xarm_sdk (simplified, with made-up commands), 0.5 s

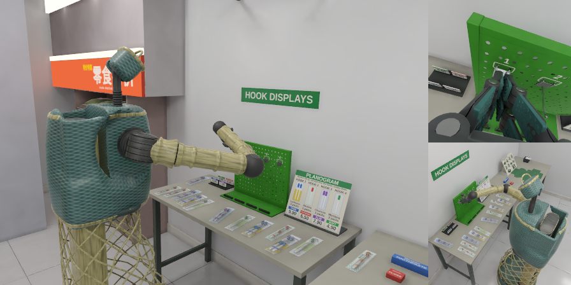R 845 26 321, 70 7 -71, 11 -99 0, 2. Base. Camera -499 -1481 798, 59 78 -21, 80 -60 2
arm.set_servo_cartesian([845.5, 26.1, 321.4, 179.7, -45.0, 6.4])
arm.set_gripper_position(18)
base.move(0.0, 0.0, 0.0)

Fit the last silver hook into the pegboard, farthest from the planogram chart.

arm.set_servo_cartesian([843.6, 24.4, 298.2, 177.9, -68.4, 8.3])
arm.set_gripper_position(0)
base.move(0.1, 0.0, 0.0)
